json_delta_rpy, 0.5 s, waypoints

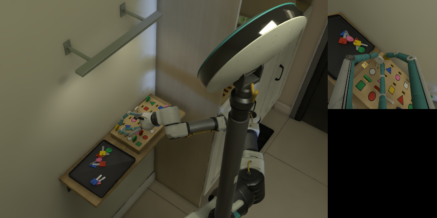R 678 -58 98, 66 43 -62, 55 -84 1, 29, tips 0 -21 200, 15 9 199, -20 12 200. Base. Camera -318 538 1514, 51 -43 -74, -62 -78 3

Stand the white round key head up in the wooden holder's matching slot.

{"arm": {"position": {"x": 0.6, "y": 0.0, "z": -3.3}, "rotation": {"roll": -0.1, "pitch": -1.4, "yaw": -1.1}, "grip": 0.08, "thumb": {"thumb_x": 0.0, "thumb_y": 3.0, "thumb_z": -0.7}, "index": {"index_x": -1.0, "index_y": -1.0, "index_z": -1.0}, "middle": {"middle_x": 4.0, "middle_y": -5.0, "middle_z": -2.0}}, "base": {"forward": 0.1, "left": -0.1, "turn_left": 0.0}}
